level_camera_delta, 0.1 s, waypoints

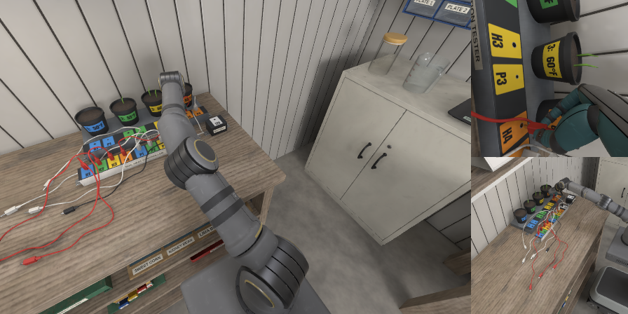R -206 489 700, 37 84 39, -78 5 63, 1, tips 14 29 104, 13 47 105, 5 38 53. Base. Head -30 49. Camera 570, 0 75 66, 100 0 0

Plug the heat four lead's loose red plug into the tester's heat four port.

R500511506499500499499t501519492i504482492m500499500 B500499500 E502500
